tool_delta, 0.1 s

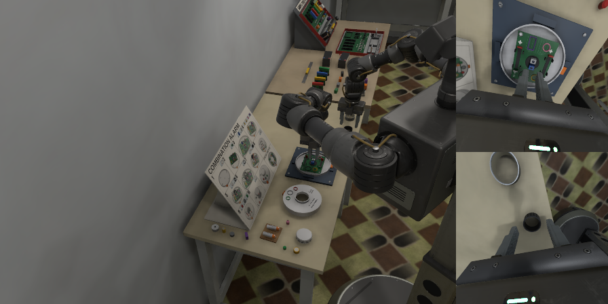R 459 1177 1523, 0 100 0, 88 1 -47, 58. L 258 1158 1290, 0 100 0, 94 0 -33, 16. Base. Camera 1227, -6 65 76, 100 9 0

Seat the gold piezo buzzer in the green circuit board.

R499500500500500500500 L444502498500500491500 B500500500
